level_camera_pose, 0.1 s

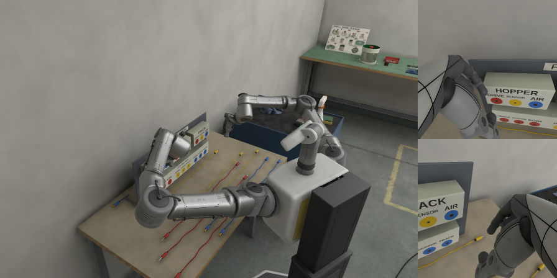R 90 940 1507, -35 94 -3, -9 0 100, 20, tips 15 25 122, 17 75 123, 6 47 80, -10 43 72. L -212 879 1138, 4 91 42, 99 0 -10, 20, tips 15 -25 122, 17 -75 124, 7 -47 80, -11 -43 72. Base. Camera 1171, 0 54 84, 100 -1 0
R522735627465594497491500600020t500500500i500500500m500500500r500500500 L447720535504591542599500490020t500500500i500500500m500500500r500500500 B500500500

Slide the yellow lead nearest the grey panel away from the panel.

R520747633457590502502499600017t500503500i500496500 L442730533497588548600501505016t500497500i500504500
